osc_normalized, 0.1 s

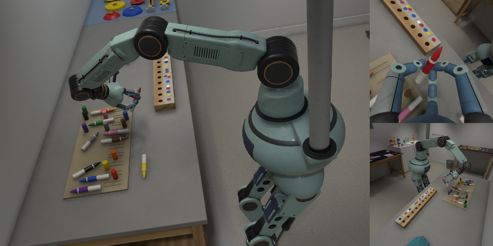R 475 -261 911, -62 -46 -64, -50 86 -13, 13, tips 0 -20 146, 8 8 143, -8 8 143. Base. Camera 242 904 1720, 4 -77 -64, -99 6 -13

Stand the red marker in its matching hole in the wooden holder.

[-0.109, -0.111, 0.016, -0.065, 0.151, 0.033, 1.00, 0.000, 0.000, 0.000, 0.000, 0.000, 0.000, 0.000, 0.000, 0.000, 0.000, 0.000, 0.000]
